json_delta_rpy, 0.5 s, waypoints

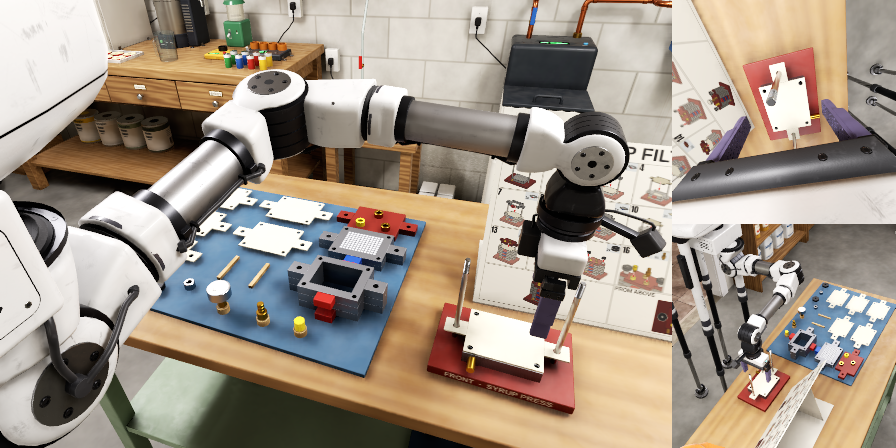R 630 -402 135, 1 0 -100, -100 0 -1, 100. Base. Camera 130 -317 567, 76 32 -57, 37 -93 -3

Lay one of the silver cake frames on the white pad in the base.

{"arm": {"position": {"x": 6.9, "y": 73.5, "z": 76.3}, "rotation": {"roll": 0.1, "pitch": 0.1, "yaw": 0.0}}, "base": {"forward": -0.1, "left": 0.0, "turn_left": 0.0}}
